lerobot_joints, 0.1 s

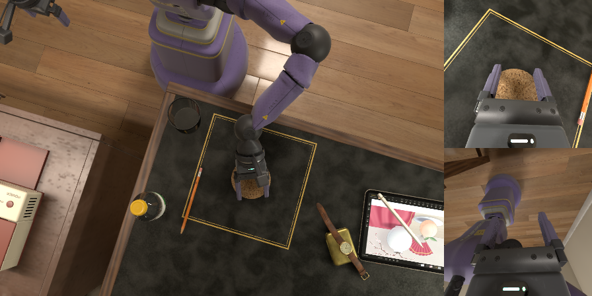R joints 16 128 35 114 -41 99 -139, 290 -213 171, 0 0 -100, 0 -100 0, 68. L joints -30 122 27 103 42 -45 -87, 532 343 23, 75 32 -57, 39 -92 0, 57. Torso joints 101. Camera 559 273 961, -12 -4 -99, -29 96 0
{"right_j1.pos": 15.9, "right_j2.pos": 128.3, "right_j3.pos": 34.8, "right_j4.pos": 114.3, "right_j5.pos": -41.0, "right_j6.pos": 98.5, "right_j7.pos": -139.3, "right_grip.pos": 100, "left_j1.pos": -29.7, "left_j2.pos": 122.0, "left_j3.pos": 27.5, "left_j4.pos": 102.6, "left_j5.pos": 42.3, "left_j6.pos": -44.6, "left_j7.pos": -86.7, "left_grip.pos": 83, "t1.pos": 101.2}

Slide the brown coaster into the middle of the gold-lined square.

{"right_j1.pos": 16.0, "right_j2.pos": 128.2, "right_j3.pos": 34.8, "right_j4.pos": 114.3, "right_j5.pos": -41.0, "right_j6.pos": 98.6, "right_j7.pos": -139.3, "right_grip.pos": 100, "left_j1.pos": -25.5, "left_j2.pos": 126.0, "left_j3.pos": 26.5, "left_j4.pos": 101.1, "left_j5.pos": 53.4, "left_j6.pos": -42.9, "left_j7.pos": -94.8, "left_grip.pos": 43, "t1.pos": 101.3}
